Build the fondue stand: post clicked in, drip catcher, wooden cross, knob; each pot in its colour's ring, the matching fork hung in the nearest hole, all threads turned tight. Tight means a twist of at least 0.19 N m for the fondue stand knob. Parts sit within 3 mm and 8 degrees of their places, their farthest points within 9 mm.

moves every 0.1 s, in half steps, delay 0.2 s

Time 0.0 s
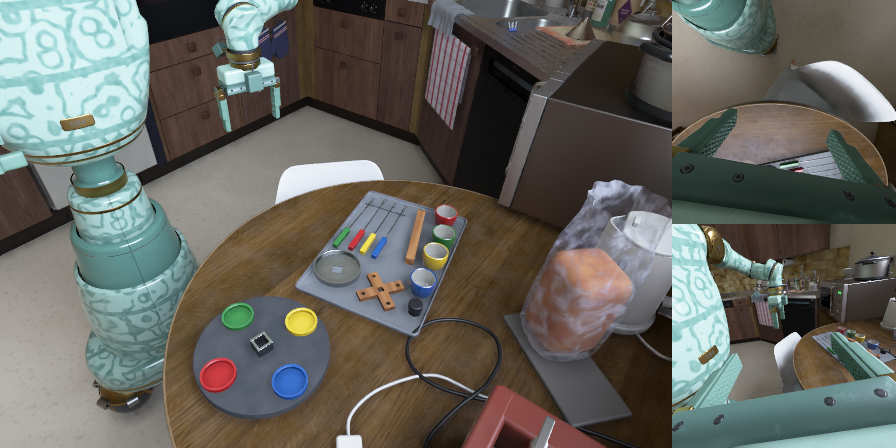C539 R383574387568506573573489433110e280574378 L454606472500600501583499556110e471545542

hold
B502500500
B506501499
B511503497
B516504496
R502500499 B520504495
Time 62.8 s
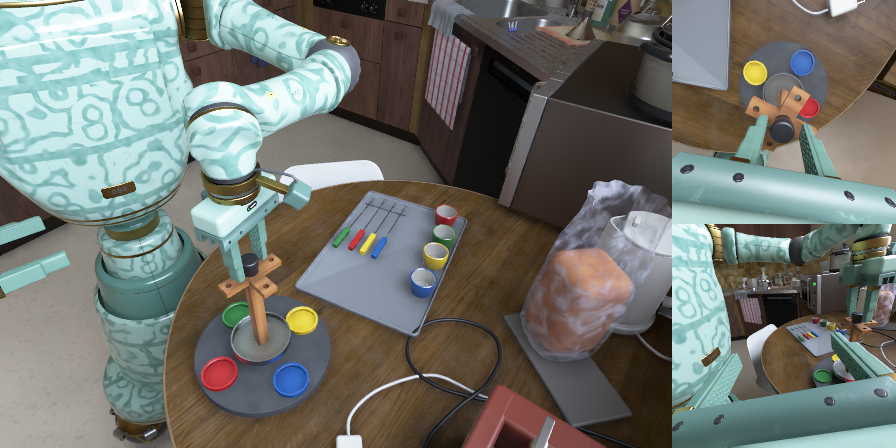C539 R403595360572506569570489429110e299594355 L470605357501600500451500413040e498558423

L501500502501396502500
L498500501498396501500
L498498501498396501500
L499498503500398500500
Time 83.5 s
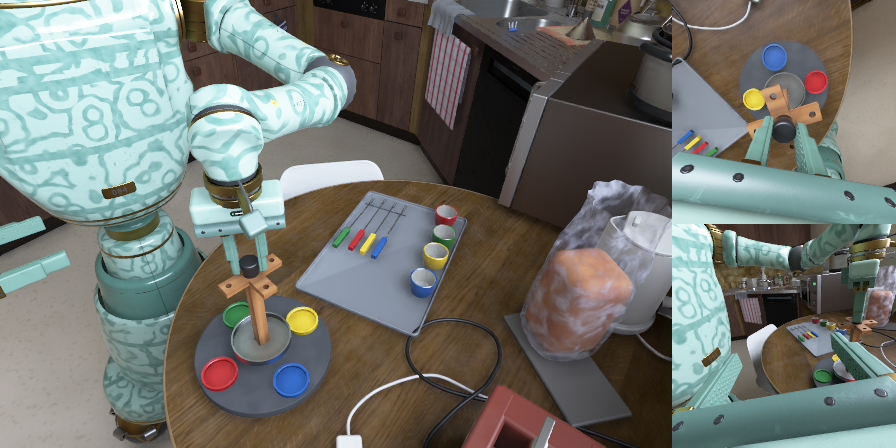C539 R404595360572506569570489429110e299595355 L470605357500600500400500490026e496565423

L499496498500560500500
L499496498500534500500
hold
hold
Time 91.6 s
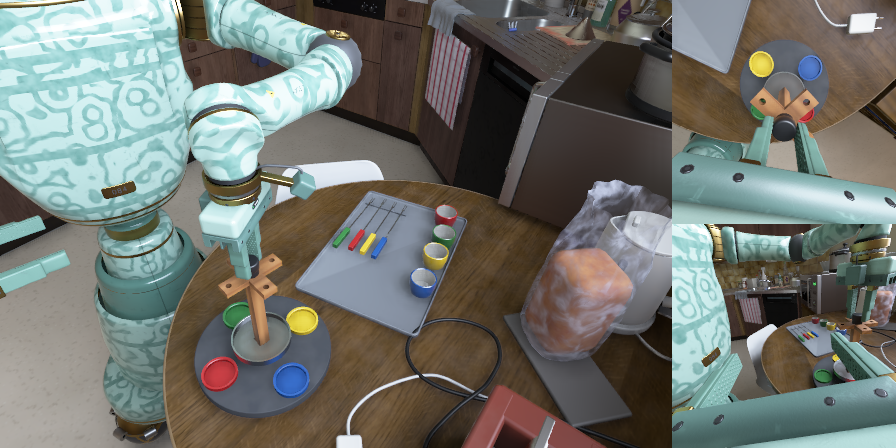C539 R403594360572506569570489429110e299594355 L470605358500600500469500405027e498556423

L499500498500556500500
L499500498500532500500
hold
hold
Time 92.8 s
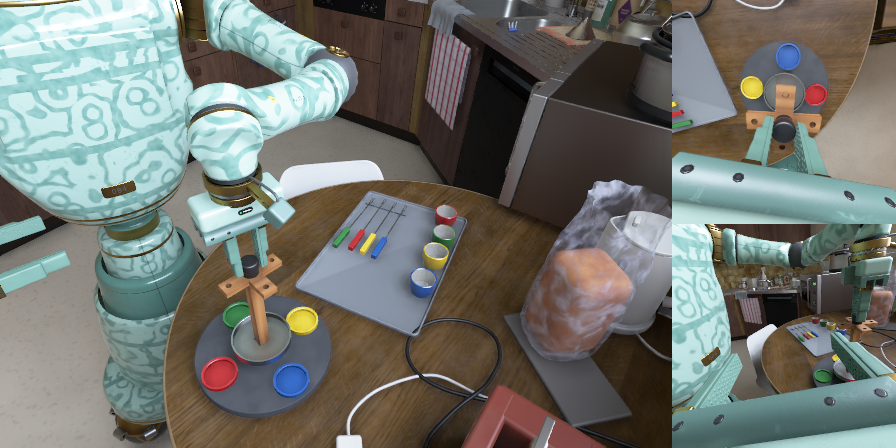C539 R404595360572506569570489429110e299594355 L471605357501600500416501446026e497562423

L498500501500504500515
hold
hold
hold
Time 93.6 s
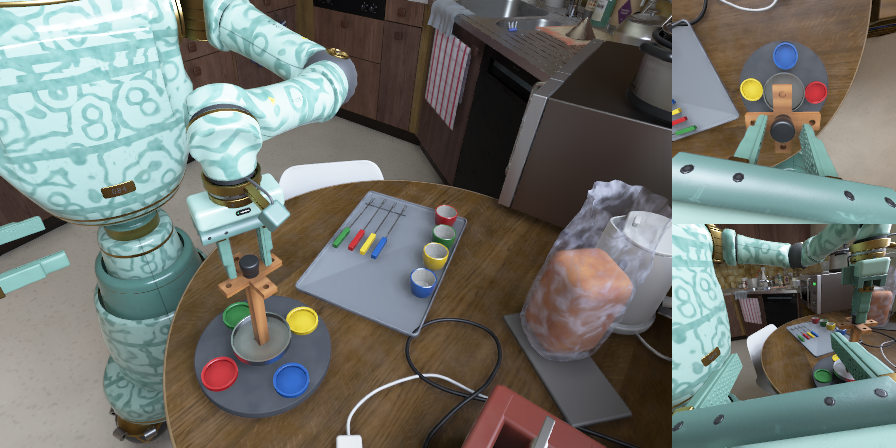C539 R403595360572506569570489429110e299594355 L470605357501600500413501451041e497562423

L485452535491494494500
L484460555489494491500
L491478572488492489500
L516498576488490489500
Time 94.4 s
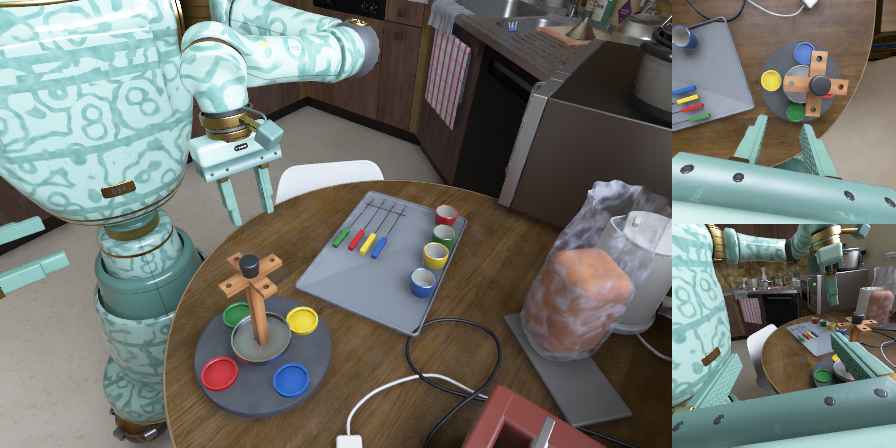C539 R403595360572506569570489429110e299594355 L472597377513598487418503443041e508555440

L580536550487490487500
L581538549488492489500
L583536547489492488500
L582536546488492486500
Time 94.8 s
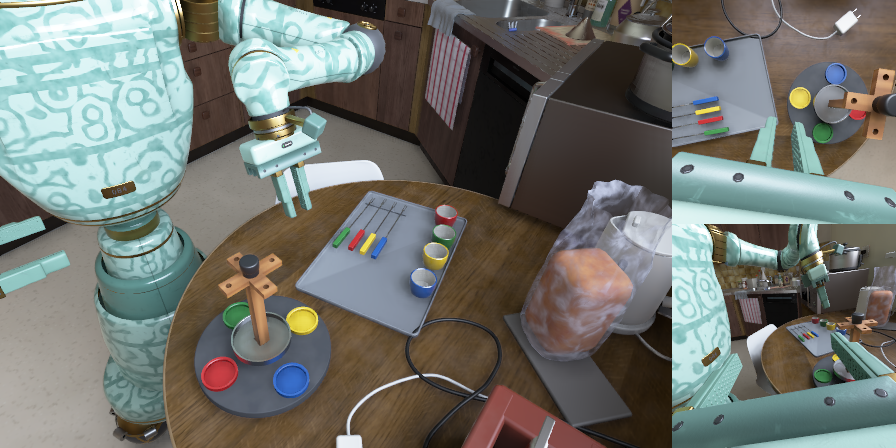C539 R403595360572506569570489429110e299594355 L488605389524594478423504436020e512562462

L581536544487492487500
L583536543487492487500
L584536542487492487500
L585538539484490487500
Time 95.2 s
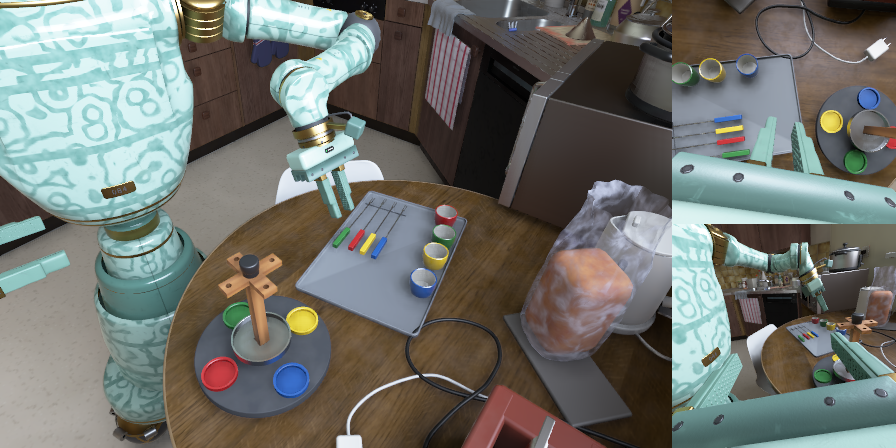C539 R403595360572506569570489429110e299594355 L507613399534589471427505431020e511561483

L586538534484490487500
L588538522484490487500
L586538509487490487500
L578538486488492489500
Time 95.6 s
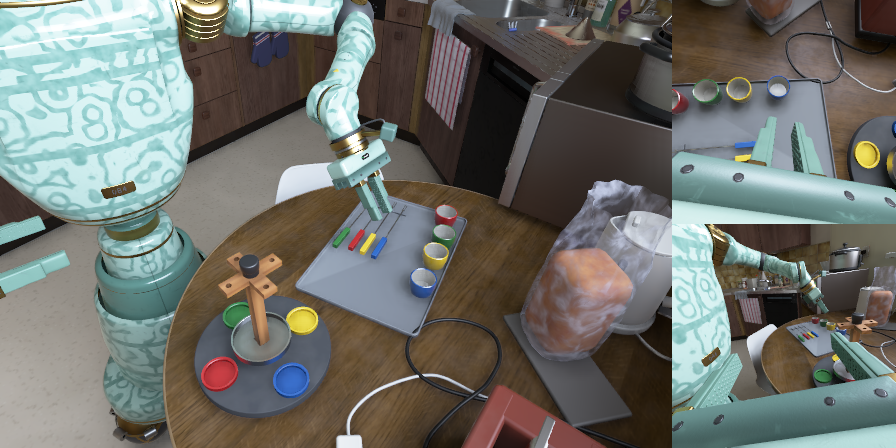C539 R403595360572506569570489429110e299594355 L526621408545582464433505426020e508556496

L568540461486492490500
L551546453488490489500
L531548457488492489500
L514538471491494494500
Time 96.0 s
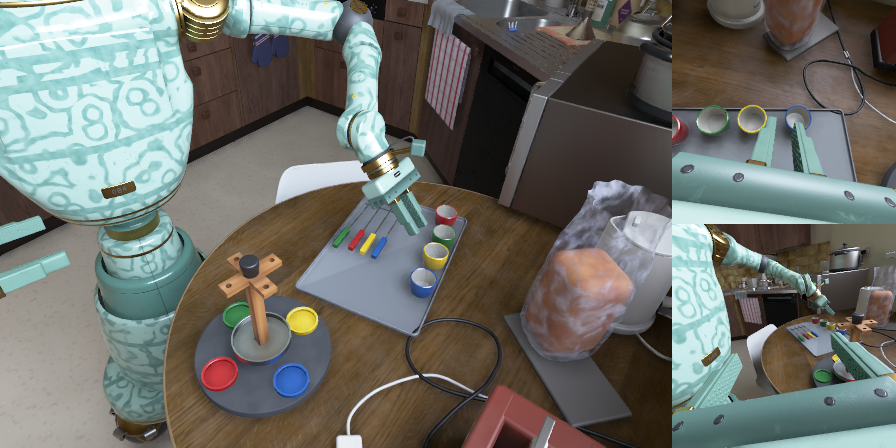C539 R403595360572506569570489429110e299594355 L544630406555573459438503422020e508561493

L504528485496496498500
L500514493
L499504498
hold
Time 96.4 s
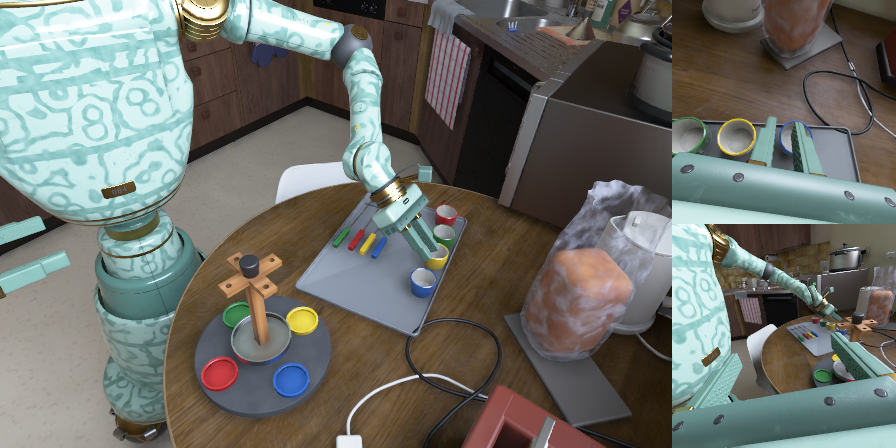C539 R403595360572506569570489429110e299594355 L549639399560568458441502419020e508570487

hold
hold
L501508497
L502516499497498499500e502504492
L503524498
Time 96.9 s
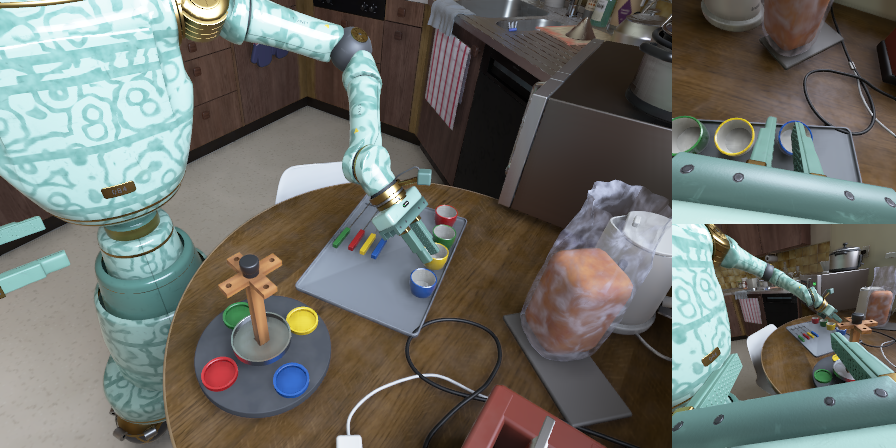C539 R403595360572506569570489429110e299594355 L549639399560568458442502419020e508570486

L505530497
L503532498
L503528501
L500520500
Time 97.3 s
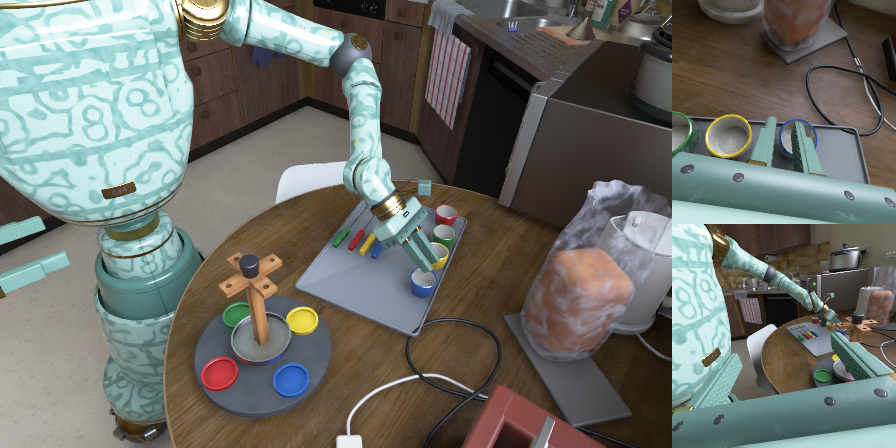C539 R403595360572506569570489429110e299595355 L550646398561567458442501418020e508573484

L500512500
L500506500
hold
hold
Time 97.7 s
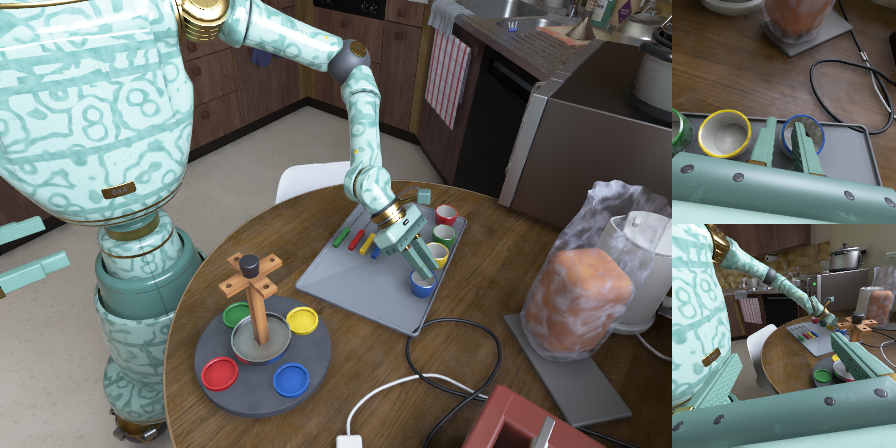C539 R403595360572506569570489429110e299595355 L550650398561567458442501418020e507575482

L500498500500500500480
hold
hold
hold
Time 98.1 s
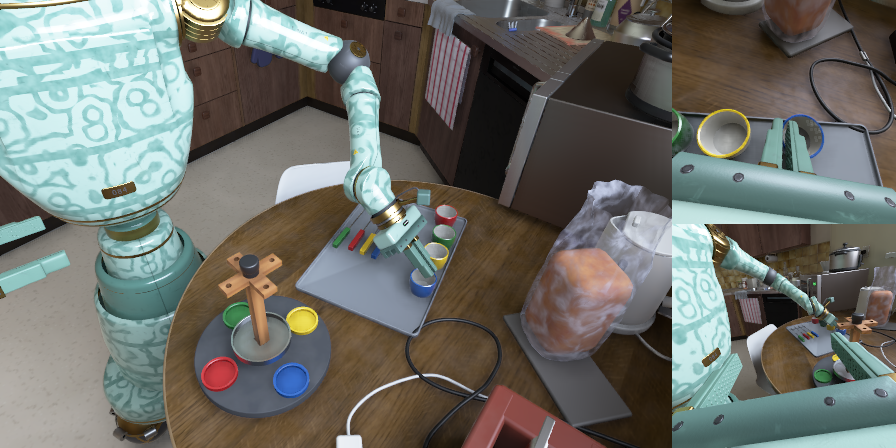C539 R403595360572506569570489429110e299595355 L550650398561567458442501418005e507576482

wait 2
L501490502
L500478500501500502500
L494460492501506502500
L486448483500512500500
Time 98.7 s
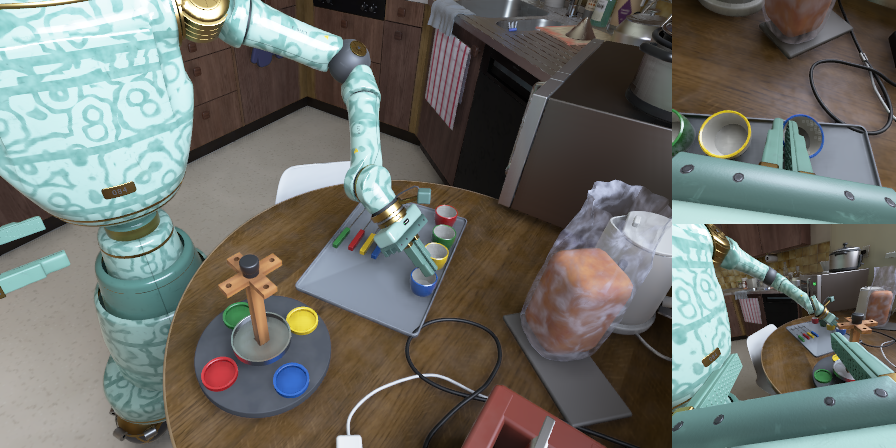C539 R403595360572506569570489429110e299595355 L551648398561567458442501418005e507575482

L472452466498522501500
L463460450498530501500
L454472437500532500500
L447484429500534500500
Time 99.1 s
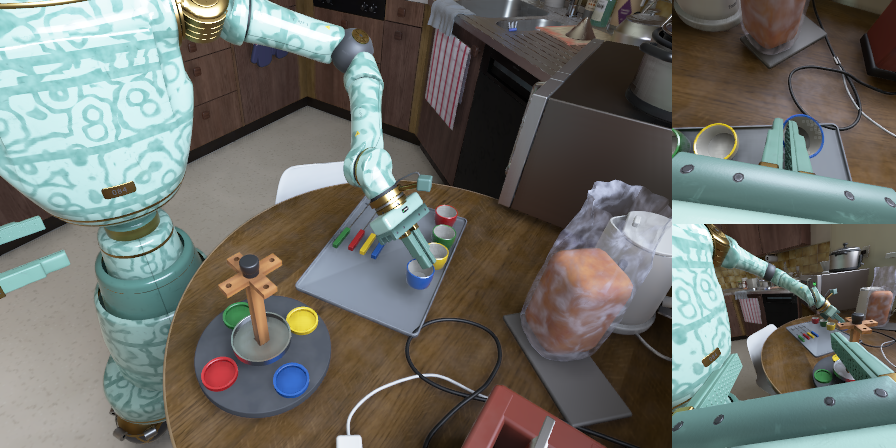C539 R403595360572506569570489429110e299595355 L546639392554568451432501426005e509570484

L444490425500534500500
L442490421500534500500
L441494424500534500500
L441494424498534501500
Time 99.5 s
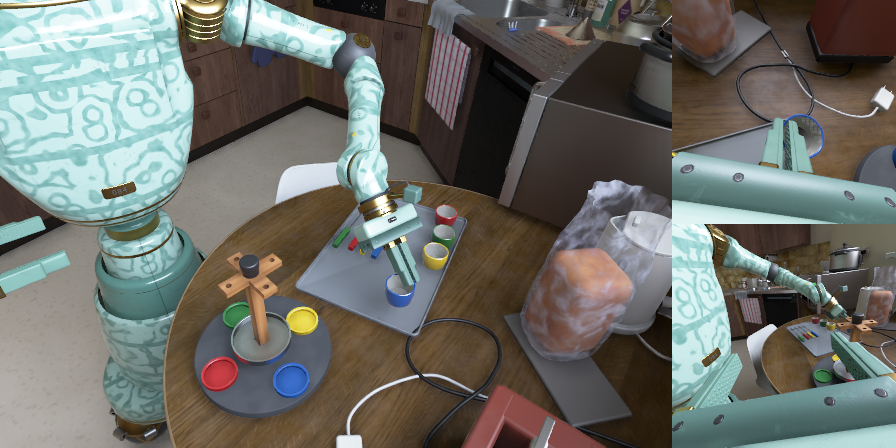C539 R403595360572506569570489429110e299595355 L535635376540568439416501446005e509571478

L442496426498532501500
L441498424500530500500
L438500423500530500500
L437502425500532500500
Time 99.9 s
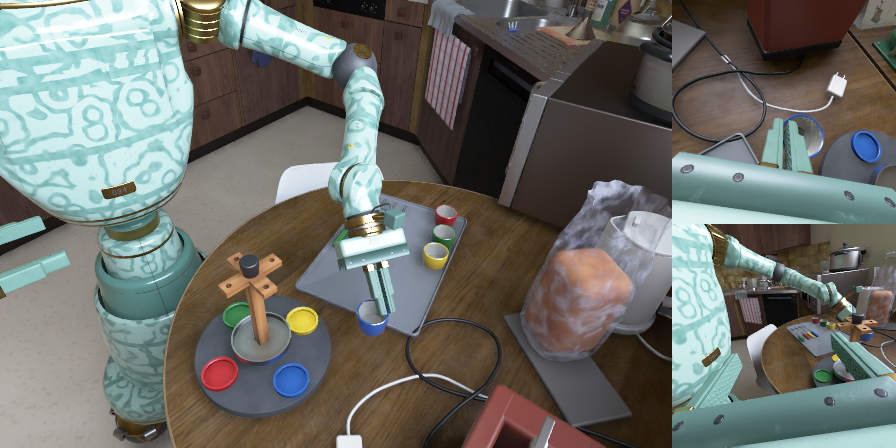C539 R403595360572506569570489429110e299595355 L522635359523568430405500469005e509573466

L436504430500532500500
L436508442500532500500
L436514459500534500500
L435520476500532500500
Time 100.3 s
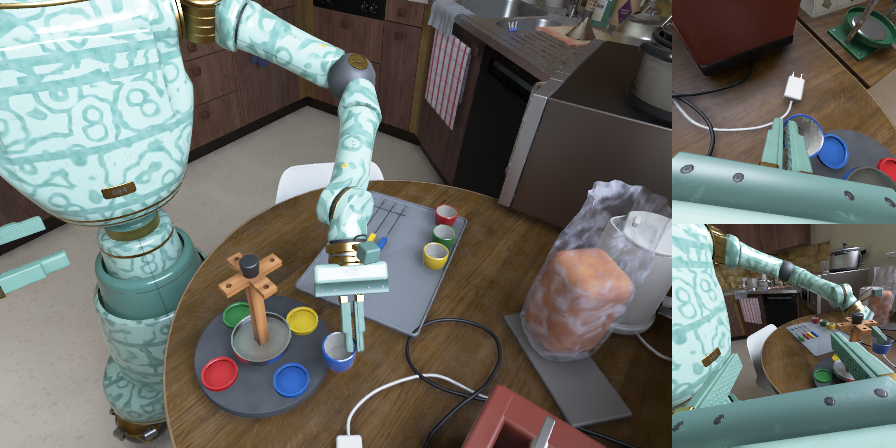C539 R403595360572506569570489429110e299595355 L508636342506568427400500492005e507573451

L439522496500524500500
L448522509500518500500
L466514511
L480508509
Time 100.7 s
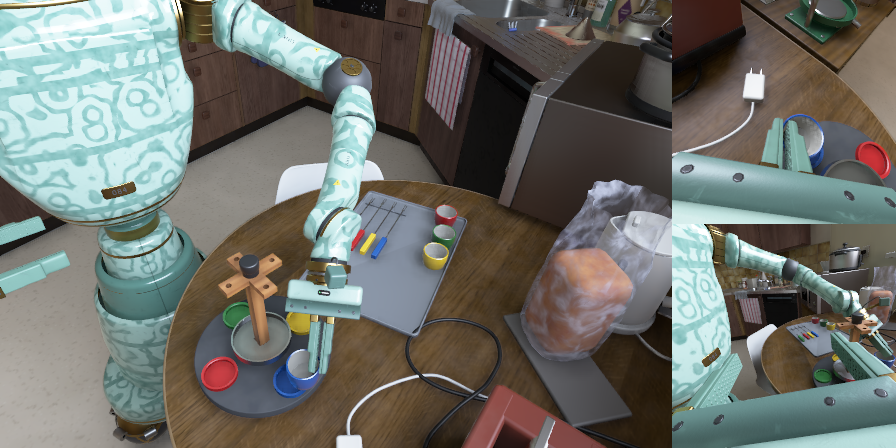C539 R403595360572506569570489429110e299595355 L495640337491568428401501513005e505571442

hold
hold
hold
L498500501
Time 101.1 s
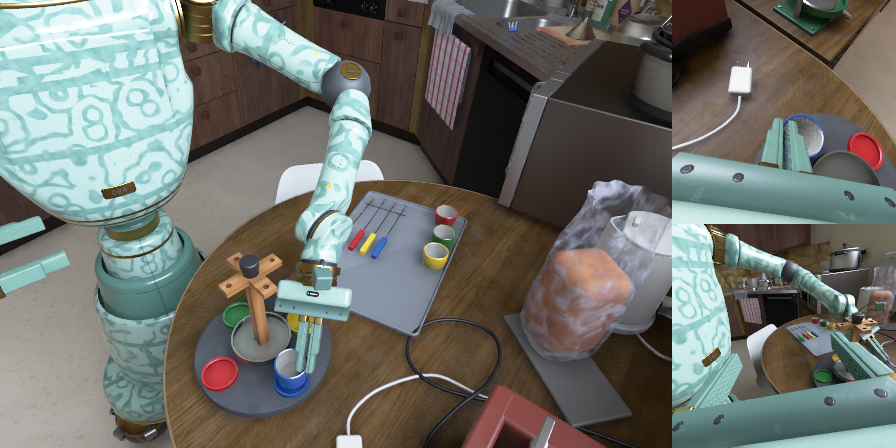C539 R403595360572506569570489429110e299595355 L491642339489568428401500516005e504573443

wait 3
L498500501
L498504501499500498500
L498508501
L498510501
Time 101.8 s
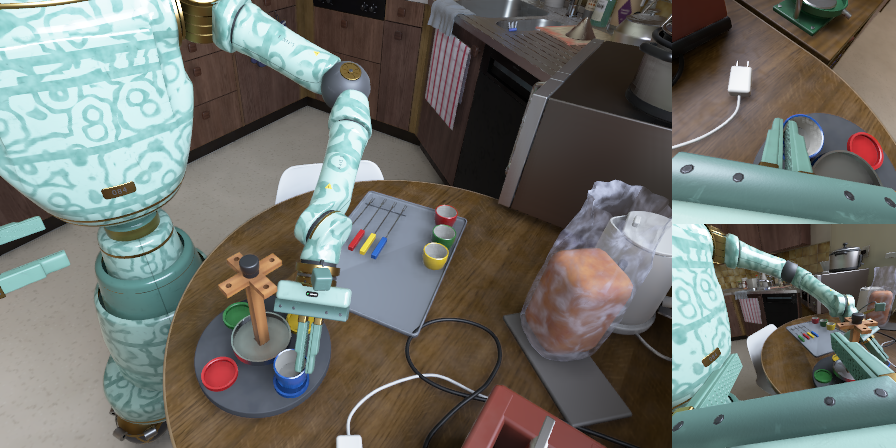C539 R403595360572506569570489429110e299595355 L491643339489568428401500516005e504573443

L498510501
L498510501
L500508500e499494491
L500506500e500488490
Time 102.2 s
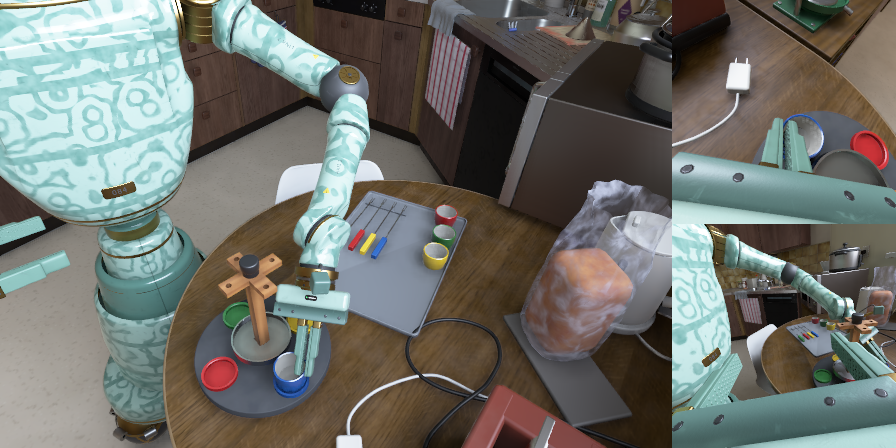C539 R403595360572506569570489429110e299595355 L490645339489568428401501516005e504575442

Le499494496
hold
hold
hold
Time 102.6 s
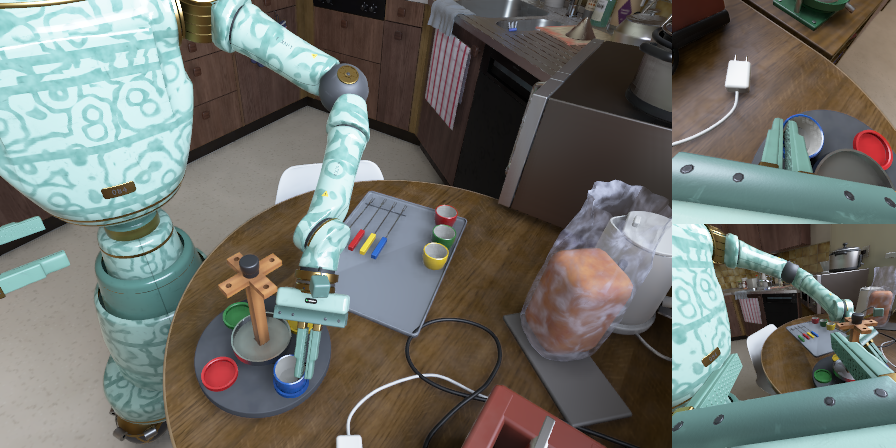C539 R403595360572506569570489429110e299594355 L490646339489568428401501516005e503574441

L498500501500500500515
hold
hold
hold
L501496502
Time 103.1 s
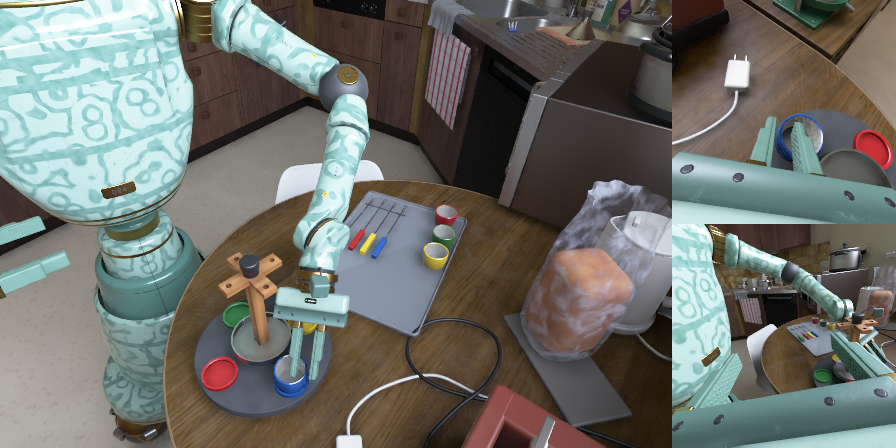C539 R403595360572506569570489429110e299594355 L490646339489568428401501516020e503574441

L501490502
L503484501e507478495
L506476501
L520472501e512462497
L541476503500498500500e512448489
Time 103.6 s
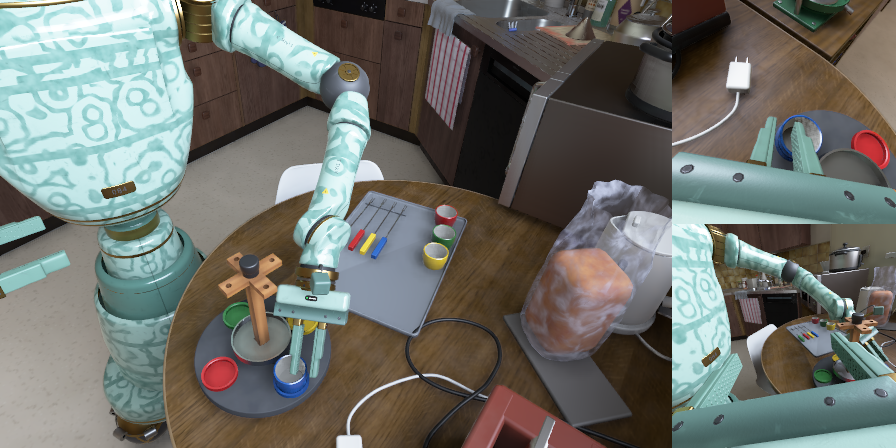C539 R403595360572506569570489429110e299594355 L490645339489568428401501516020e504572441

L548480503500496500500e509448484
L538488503500496500500e504460485
L522498500e494450463
L526498502500498500500e481424440
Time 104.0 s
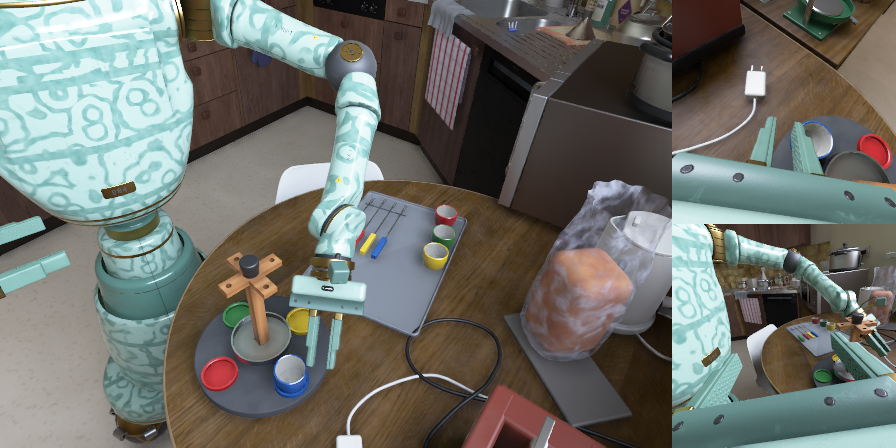C539 R403595360572506569570489429110e299594355 L498639339490568427401501514020e506562439

L537490504e480434449
L537490504502496499500e486464473
L529496504e495488489
L543494502500496500500e500498500
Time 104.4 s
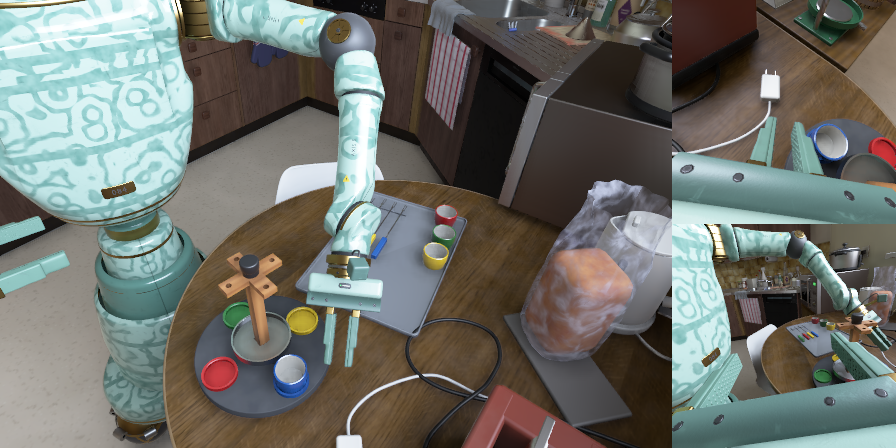C539 R403595360572506569570489429110e299594355 L505638339492567426401501512020e504549430

L570490503500494500500e504506507
L592488507500492500500e505512511
L602488511500492500500e502518511
L604486514500490500500e501522509
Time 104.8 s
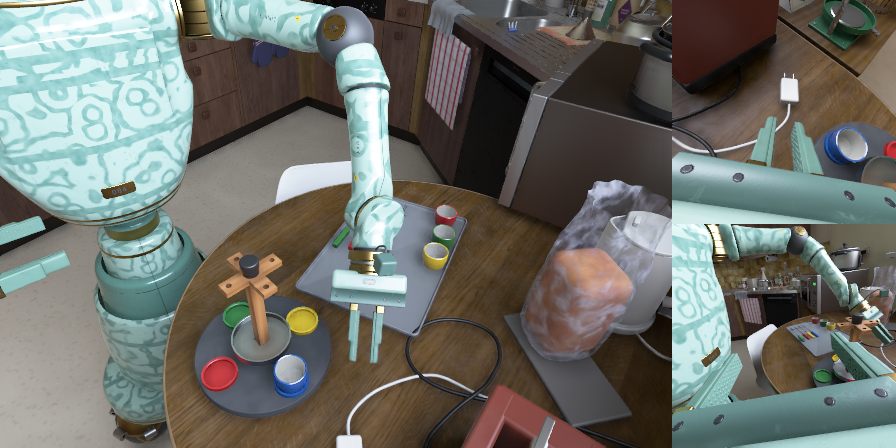C539 R403595360572506569570489429110e299594355 L515636340494567426400501509020e503548429

L601486521502490499500e501526509
L596486531499490498500e505528514
L591486545499490498500e511524527
L581488559500488500500e518518541
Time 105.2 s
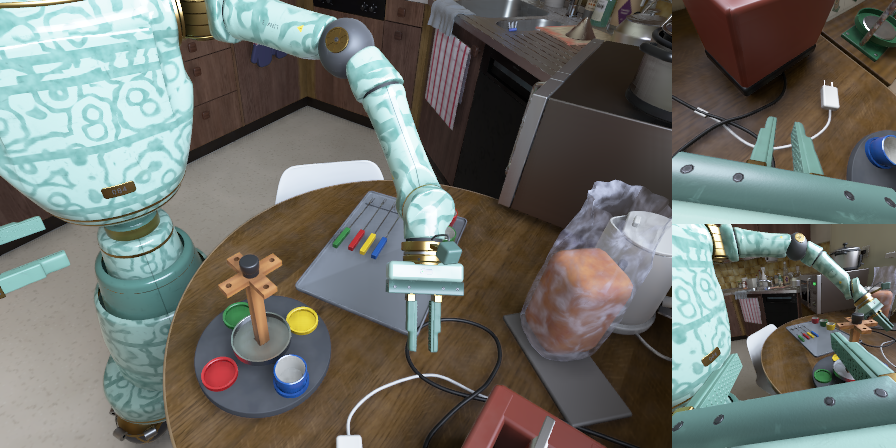C539 R403595360572506569570489429110e299594355 L538633343499567426400501503020e504553431

L568490572500488500500e525506558
L555490584499488498500e531494578
L538494595500490500500e531488592
L526496598500490500500e525486601
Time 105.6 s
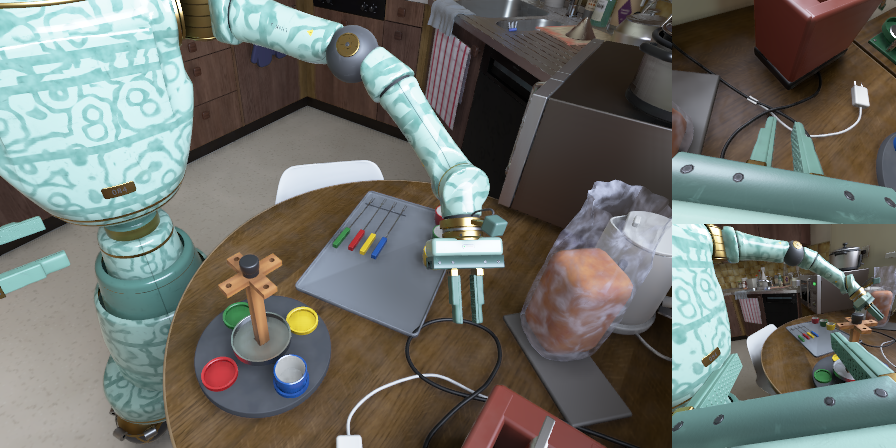C539 R403595360572506569570489429110e299594355 L556630356505567426400501494020e508557439

L513498600500490500500e519486606
L504498601500492500500
L499498602500492500500
L498502603498492501500
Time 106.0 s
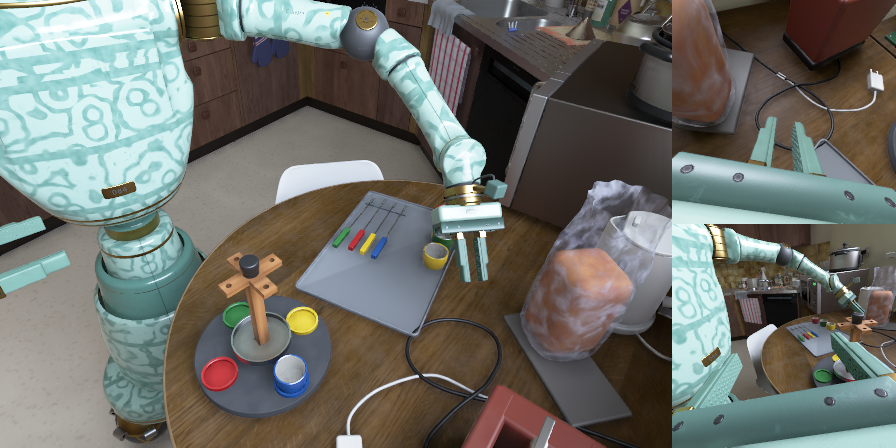C539 R404595360572506569570489429110e299595355 L562630378511567427401501486020e513554461

L495506603498492501500
L496514594500492500500
L498528579501492502500
L498536557501494502500
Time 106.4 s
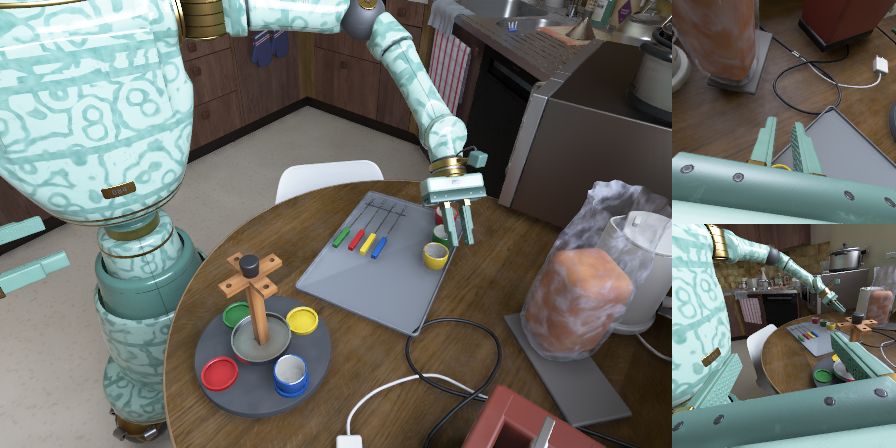C539 R403595360572506569570489429110e299595355 L562631401516567427402501479020e513551483

L498534533500496500500
L499524513
L499512503
hold
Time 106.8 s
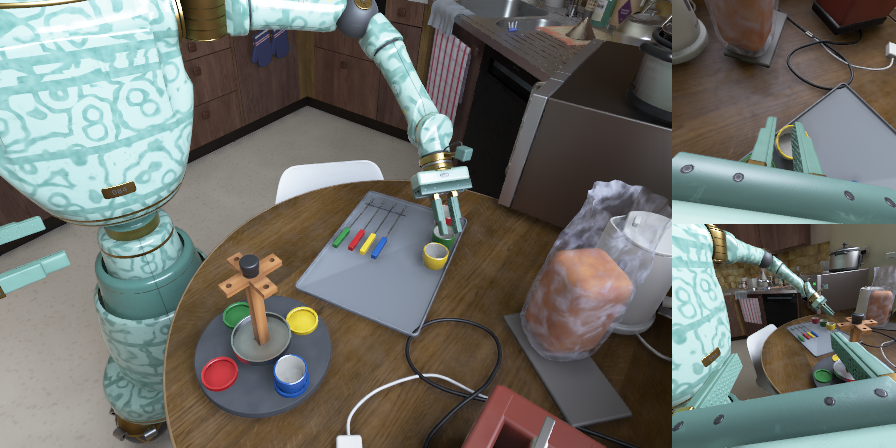C539 R403595360572506569570489429110e299595355 L561637414520567429403501474020e510554491

hold
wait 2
L499506498
L499514498501500502500
L501524497
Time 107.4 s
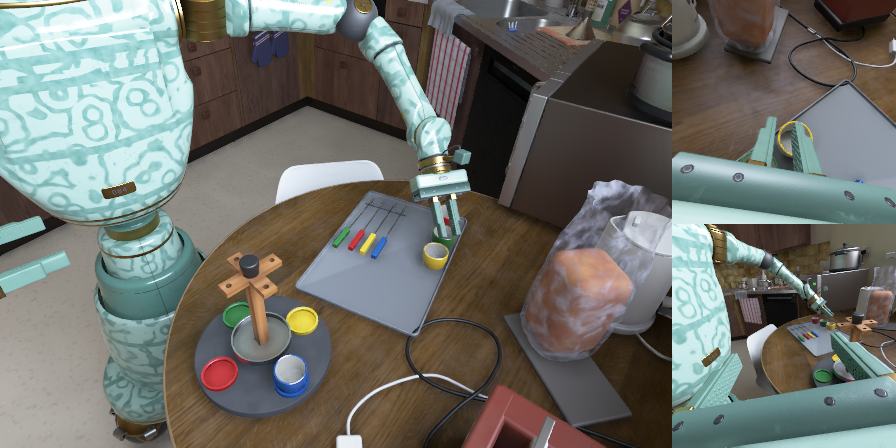C539 R403595360572506569570489429110e299595355 L561639415520567429403501474020e510555491

L501530497
L501530497
L501528497
L501522497
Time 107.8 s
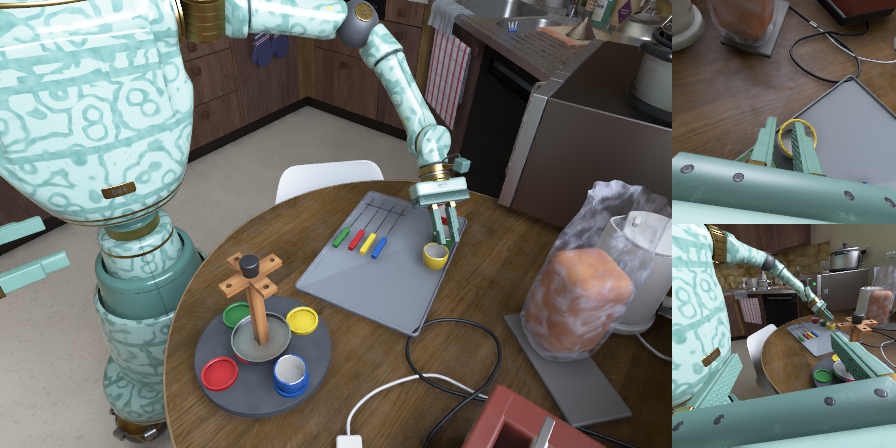C539 R403595360572506569570489429110e299595355 L561644414519568429403501474020e511558488

L500512500
L500504500
hold
hold
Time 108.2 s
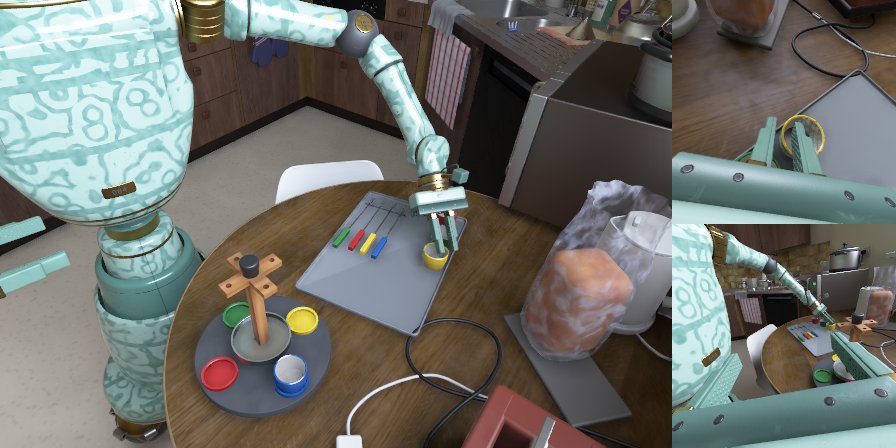C539 R403595360572506569570489429110e299595355 L562649413519568429403501474020e511562485

L498500501500500500480
hold
L500498500
hold
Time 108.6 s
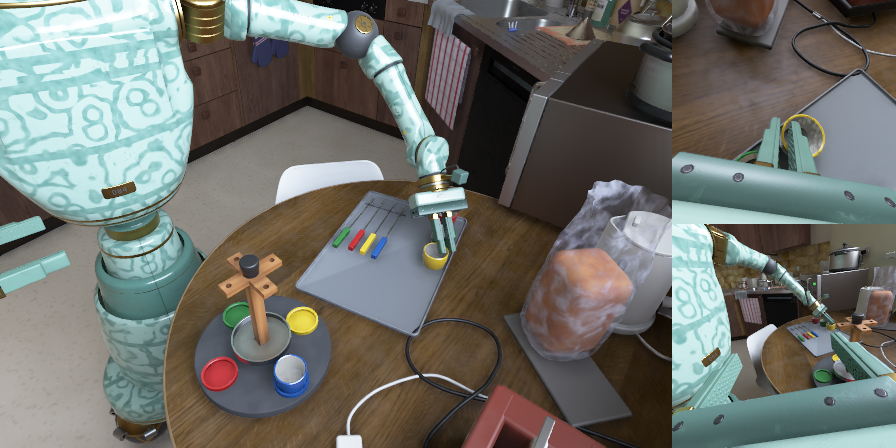C539 R403595360572506569570489429110e299595355 L562649413519568429403501474005e511562485

hold
hold
L499488503499498498500
L498476501
L486458493500502500500
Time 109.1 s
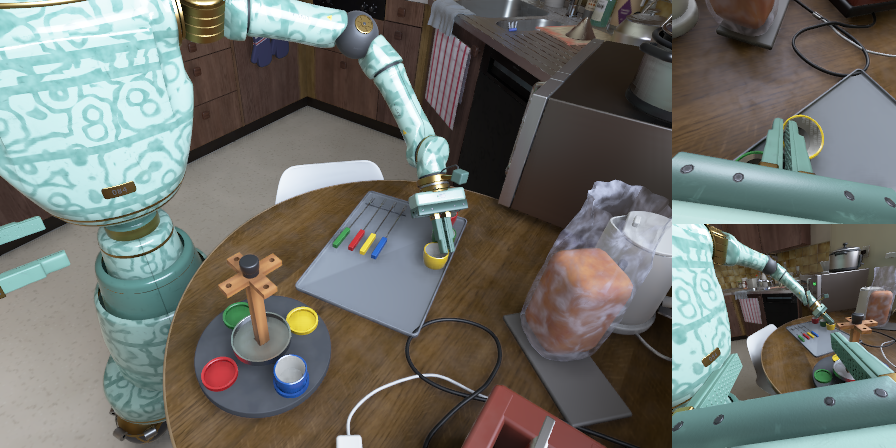C539 R403595360572506569570489429110e299595355 L562649413520568429403501474005e511562485

L470444484
L448448470500504500500
L427458457500508500500
L414472452500508500500
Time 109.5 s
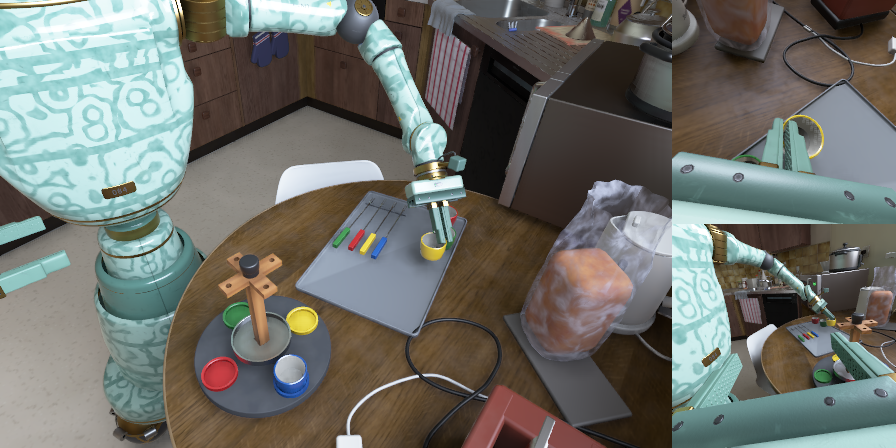C539 R404595360572506569570489429110e299595355 L557639411520568429403501474005e511556490

L409484448498506501500
L407490445498506501500
L405494446501508502500
L407496445501508502500e510492457
